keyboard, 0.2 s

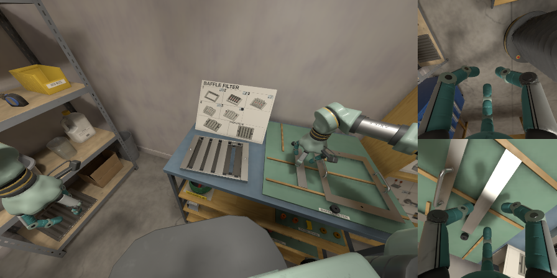R 422 496 397, 8 100 5, -95 6 31, 58, tips 0 -37 147, 32 18 147, -32 18 147. L -411 429 153, 0 100 0, 100 0 1, 34, tips 0 25 147, 22 -12 146, -21 -13 147. Base. Camera 1434, 0 68 73, 100 0 0

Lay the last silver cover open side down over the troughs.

R> d1 f3 w1 L> x1
